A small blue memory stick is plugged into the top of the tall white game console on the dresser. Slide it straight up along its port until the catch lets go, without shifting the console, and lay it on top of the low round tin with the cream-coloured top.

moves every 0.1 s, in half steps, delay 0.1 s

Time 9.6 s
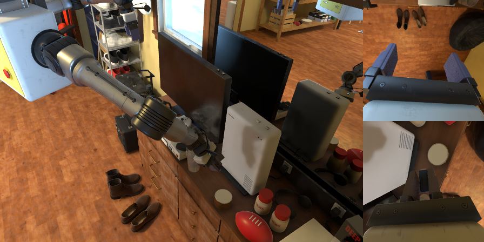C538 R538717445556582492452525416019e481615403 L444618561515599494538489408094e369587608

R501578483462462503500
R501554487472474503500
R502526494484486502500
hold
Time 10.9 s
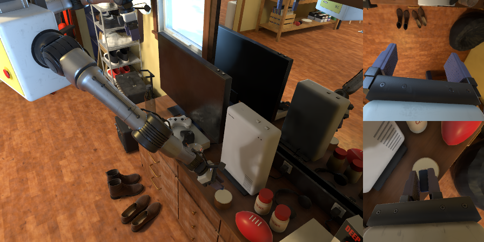C538 R544739440570569483476500403019e476640415 L444618561515599494538489408094e369587608

R523544497495500481500
R514540497498500490500
R509530499
R502522501
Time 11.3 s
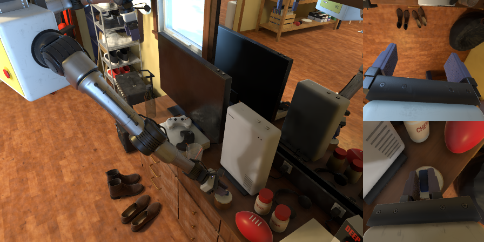C538 R549748439580557481477500403019e471654427 L444618562515599494538489408094e369587608

R500512500
R500508500
hold
hold
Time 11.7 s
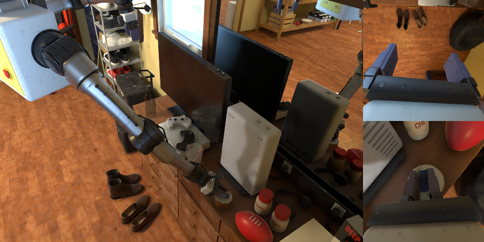C538 R549751439580557481477500403019e469657431 L444618561515599494538489408094e369587608

hold
R501500498500500500517
hold
hold
hold
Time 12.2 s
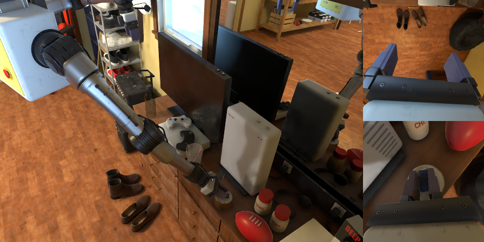C538 R550751439580557481477500403019e469658431 L444618561515599494538489408094e369587608

hold
hold
R499498502
R495482502
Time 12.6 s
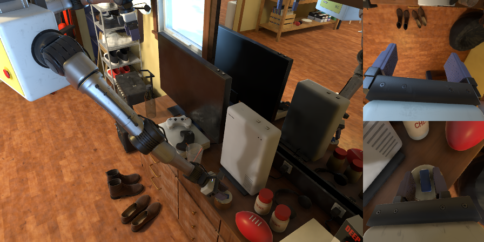C538 R549751439580557481477500403036e469658431 L444618561515599494538489408094e369587608

R486464503501500503500
R474446504503500508500
R461440510504500515500
R451436512504500521500
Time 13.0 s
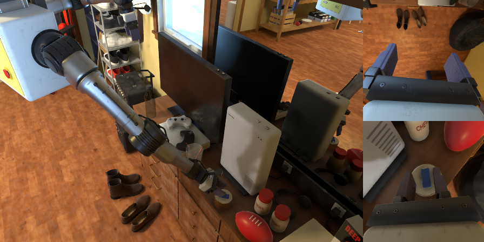C538 R546745440579559481476501403036e472650422 L444618561515599494538489408094e369587608

R447436512505500524500
R450444511505500524500
R459456511505498519500
R475476507
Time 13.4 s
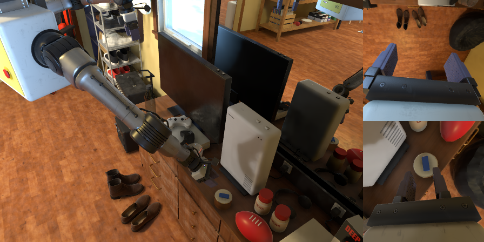C538 R536732442568571484476500403036e477633409 L444618561515599494538489408094e369587608

R491492501500500504500
hold
hold
hold
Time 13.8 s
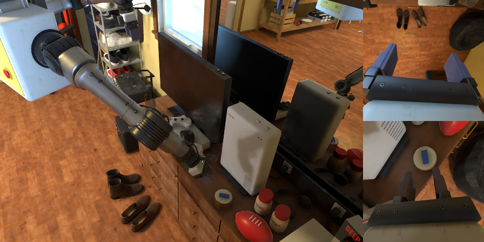C538 R533729443565574485477500403036e478629407 L444618562515599494538489408094e369587608

hold
hold
hold
hold
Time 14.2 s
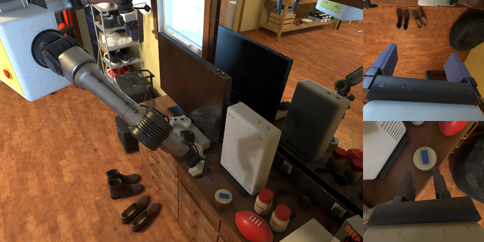C538 R533729443565575485477500403036e478629407 L444618561515599494538489408094e369587608

hold
hold
hold
hold
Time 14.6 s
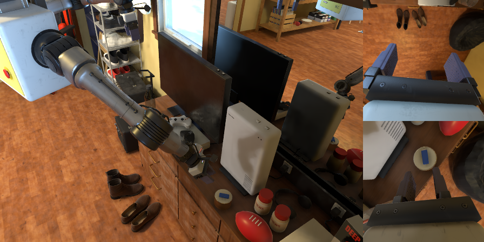C538 R533729443565575485477500403036e478629407 L444618561515599494538489408094e369587608

done
